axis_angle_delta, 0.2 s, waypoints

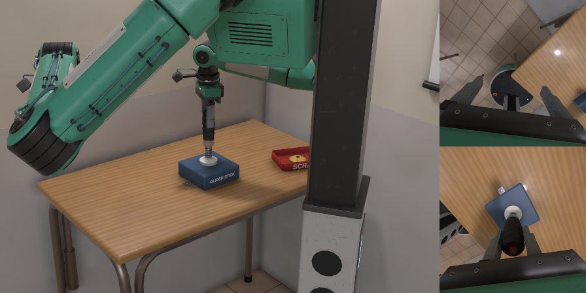R 323 -407 190, 0 0 -100, 58 -81 0, 37. L 493 90 293, 0 0 -100, 0 -100 0, 110. Base. Camera -243 1207 869, 28 -87 -41, -95 -31 1

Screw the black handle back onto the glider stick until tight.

right position: 0.1 0.0 0.0; rotation: 0.01 0.09 -1.00 1.3; gripper: 2.7
left position: 0.0 0.0 0.0
